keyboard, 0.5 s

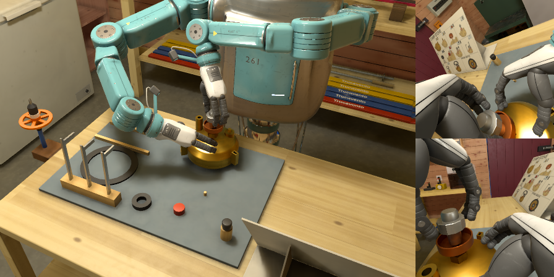R -4 706 851, 56 67 49, 71 -9 -69, 65, tips 18 7 125, 21 86 125, 6 88 124. L 22 640 878, 0 100 0, -41 0 91, 46, tips 15 -16 125, 21 -77 125, 4 -78 125. Base. Camera 792, 1 64 77, 100 -1 0

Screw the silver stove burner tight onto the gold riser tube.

R> x1 L> w1 e35 x16 thumb 1 -4 0 index 0 6 0 middle 0 5 0
